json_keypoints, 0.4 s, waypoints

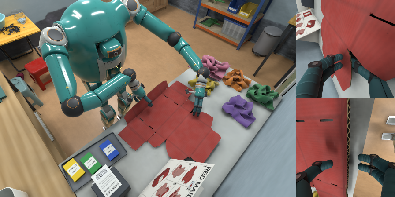R 411 -9 810, 31 19 -93, -95 -4 -32, 53, tips 0 -36 132, 12 34 134, -12 34 134. L 669 144 817, 41 -67 -61, -27 55 -79, 13, tips 0 16 146, 12 -14 146, -12 -15 146. Base. Camera 823 -436 1633, -41 45 -79, 72 69 2
{"right": {"points": [374.2, -30.8, 921.8, 445.2, -7.0, 821.3, 376.4, -10.0, 798.2], "thumb": [0.0, -35.6, 132.5], "index": [11.5, 34.0, 133.8], "middle": [-11.5, 34.3, 133.7]}, "left": {"points": [619.1, 224.6, 890.4, 664.3, 152.8, 803.9, 673.2, 134.4, 830.3], "thumb": [0.0, 16.1, 145.6], "index": [11.5, -14.2, 146.0], "middle": [-11.5, -14.5, 146.1]}, "base": [0.0, 0.0, 0.000]}

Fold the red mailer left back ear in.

{"right": {"points": [399.0, -7.0, 924.0, 456.2, -2.8, 812.5, 384.7, -6.3, 799.4], "thumb": [0.0, -35.6, 132.3], "index": [11.5, 33.9, 133.5], "middle": [-11.5, 34.3, 133.8]}, "left": {"points": [619.0, 224.7, 890.4, 664.4, 152.6, 804.3, 673.0, 134.7, 830.0], "thumb": [0.0, 15.1, 145.2], "index": [11.5, -14.2, 147.0], "middle": [-11.5, -14.7, 146.0]}}
